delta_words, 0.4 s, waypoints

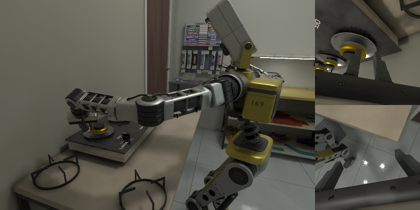R 475 283 1282, -46 88 -11, -23 0 97, 110. L -315 360 722, -12 83 54, -97 1 -23, 26. Base. Camera 517, 1 32 95, 100 -2 0

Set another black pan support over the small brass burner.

R right 0 open 1 L left 71 down 33 near 98 tipaway 7 ccw 26 tipleft 4 B500500500
